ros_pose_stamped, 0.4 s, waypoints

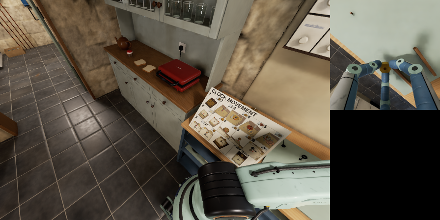R -468 -513 863, 1 1 -100, 33 -94 0, 19, tips 0 -17 146, 16 9 146, -14 9 146. Base. Camera 32 160 1529, 51 -42 -75, -64 -77 0
pose: {position: {x: -0.4682, y: -0.5125, z: 0.8630}, orientation: {x: -0.986, y: -0.166, z: -0.005, w: 0.002}}
gripper: {position: 0.0186}
thumb: {thumb_x: 0.0000, thumb_y: -0.0169, thumb_z: 0.1464}
index: {index_x: 0.0158, index_y: 0.0092, index_z: 0.1460}
middle: {middle_x: -0.0141, middle_y: 0.0091, middle_z: 0.1460}
base: {forward: 0.0000, left: 0.0000, turn_left: 0.000}

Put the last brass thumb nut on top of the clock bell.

pose: {position: {x: -0.4197, y: -0.5302, z: 0.8761}, orientation: {x: -0.958, y: -0.280, z: 0.040, w: -0.047}}
gripper: {position: 0.0040}
thumb: {thumb_x: 0.0000, thumb_y: -0.0055, thumb_z: 0.1414}
index: {index_x: 0.0025, index_y: 0.0018, index_z: 0.1390}
middle: {middle_x: -0.0016, middle_y: -0.0003, middle_z: 0.1385}
base: {forward: 0.0000, left: 0.0001, turn_left: 0.000}
